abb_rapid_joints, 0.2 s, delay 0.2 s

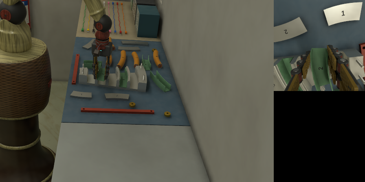R joints 11 9 31 110 9 30 -101, 479 -66 90, 0 7 -100, -99 13 1, 38. Torso joints 274. Base. Camera 641 -1599 935, 1 86 -51, 99 4 10
MoveAbsJ [11.1,9.4,31.0,110.4,8.5,29.8,-100.9], vmax, fine, tool0;
g_MoveTo 38.2;
Set_torso [273.6];
Set_base [0.0,0.0,0.0];

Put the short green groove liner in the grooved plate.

MoveAbsJ [11.1,10.8,32.1,109.9,8.9,28.0,-102.2], vmax, fine, tool0;
g_MoveTo 28.0;
Set_base [0.1,0.0,0.0];
